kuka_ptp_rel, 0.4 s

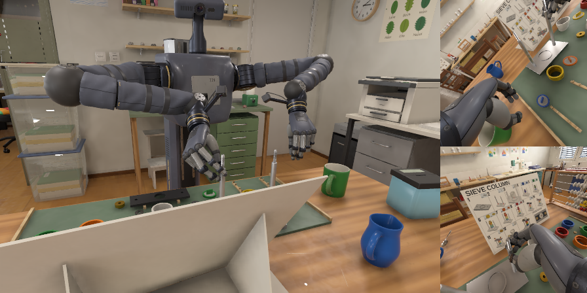R joints 90 51 -104 134 30 -95 162, 518 -193 166, 58 32 -75, 48 -88 0, 3, tips 12 39 122, 29 55 125, 7 58 126, -10 43 56, -22 42 51. L joints 108 52 -116 127 59 -49 58, 470 127 143, 0 -1 -100, -86 51 -1, 27, tips 15 -26 124, 23 -68 125, 7 -68 125, -10 -40 66, -21 -39 60. Torso joints 593. Base. Camera 977 -500 411, -79 53 -31, 55 84 2

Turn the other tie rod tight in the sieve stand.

R: PTP_REL {A1 0.16, A2 0.25, A3 0.15, A4 0.24, A5 0.20, A6 -0.07, A7 -0.16}
R: GRIP(8.9)
R: SET_thumb({thumb_x -8.2, thumb_y -21.8, thumb_z 6.5})
R: SET_index({index_x 8.0, index_y 19.4, index_z 6.4})
R: SET_middle({middle_x -0.1, middle_y 19.9, middle_z 7.8})
R: SET_ring({ring_x 0.4, ring_y -1.5, ring_z 0.2})
L: GRIP(27.0)
